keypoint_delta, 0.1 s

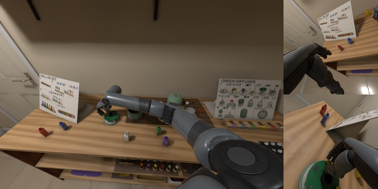R -268 545 466, 1 100 0, -99 1 15, 18, tips 17 30 123, 25 64 125, 6 64 125, -13 40 66. L -548 319 72, -1 100 -1, 43 0 -90, 96, tips 17 13 122, 29 -106 123, 6 -107 125, -18 -107 121. Base. Head -25 38. Camera 611, 0 62 79, 100 0 0

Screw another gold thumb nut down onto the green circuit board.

R501498502501501516494500485t500499500i500499500m500500500r500500500 L499500500 B500500500 E501500
